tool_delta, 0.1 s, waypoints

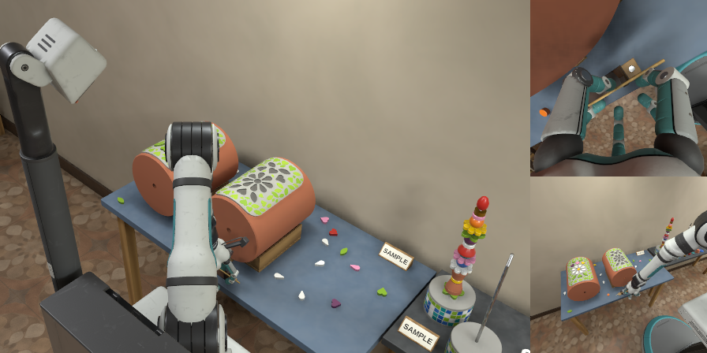R -82 1280 1198, 18 96 21, -63 27 -72, 53, tips 0 -20 141, 38 1 143, 24 34 147, -25 34 147, -38 2 144. Base. Camera 1298, 3 61 79, 100 -4 0

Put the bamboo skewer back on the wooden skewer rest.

R500504498500500500522t500475505i512488503m504504500r496505500l489488503 B500500500
